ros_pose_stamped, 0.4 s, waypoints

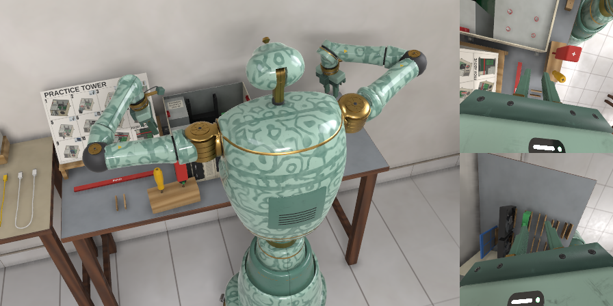R 398 -320 1041, 8 -17 -98, -90 -44 0, 34. L 331 384 1081, 0 -24 -97, -100 -1 0, 24. Base. Camera -1016 329 2238, 70 -11 -70, -21 -98 -6
right_pose: {position: {x: 0.3983, y: -0.3203, z: 1.0409}, orientation: {x: 0.846, y: -0.525, z: 0.078, w: 0.050}}
right_gripper: {position: 0.0340}
left_pose: {position: {x: 0.3315, y: 0.3840, z: 1.0807}, orientation: {x: 0.705, y: -0.698, z: 0.086, w: 0.086}}
left_gripper: {position: 0.0238}
base: {forward: 0.0000, left: 0.0000, turn_left: 0.000}

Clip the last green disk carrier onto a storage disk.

right_pose: {position: {x: 0.4260, y: -0.2825, z: 0.9621}, orientation: {x: 0.747, y: -0.661, z: -0.052, w: -0.050}}
left_pose: {position: {x: 0.3312, y: 0.3838, z: 1.0809}, orientation: {x: 0.705, y: -0.698, z: 0.086, w: 0.086}}
base: {forward: -0.0001, left: 0.0000, turn_left: 0.000}
